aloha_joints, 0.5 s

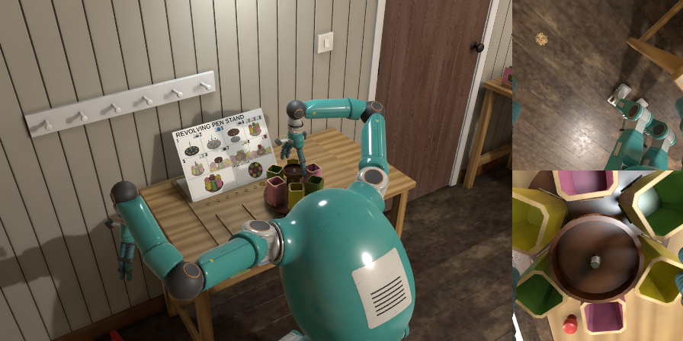R joints 139 76 -78 115 -63 95 -103, 438 -166 975, 0 2 -100, 99 -12 0, 126, tips 0 -76 146, 12 74 147, -12 74 147. L joints 116 141 -66 108 -65 110 -53, 262 548 1009, 0 0 -100, 61 -79 0, 126, tips 0 75 145, 12 -74 147, -12 -74 147. Torso joints 330. Base. Camera -827 817 1998, 71 -45 -55, -56 -83 -3
[2.022, 2.467, -1.145, 1.884, -1.138, 1.917, -0.918, 1.00, 0.000, 0.075, 0.145, 0.012, -0.074, 0.147, -0.012, -0.074, 0.147, 2.420, 1.331, -1.368, 1.999, -1.101, 1.665, -1.793, 1.00, 0.000, -0.076, 0.146, 0.012, 0.074, 0.147, -0.012, 0.074, 0.147, 0.330, 0.000, 0.000, 0.000]

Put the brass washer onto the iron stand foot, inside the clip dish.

[2.022, 2.468, -1.148, 1.885, -1.138, 1.914, -0.919, 1.00, 0.000, 0.075, 0.145, 0.012, -0.074, 0.147, -0.012, -0.074, 0.147, 2.472, 1.199, -1.415, 1.833, -1.099, 1.684, -1.621, 0.87, 0.000, -0.064, 0.146, 0.012, 0.061, 0.147, -0.012, 0.062, 0.147, 0.331, 0.000, 0.000, 0.000]
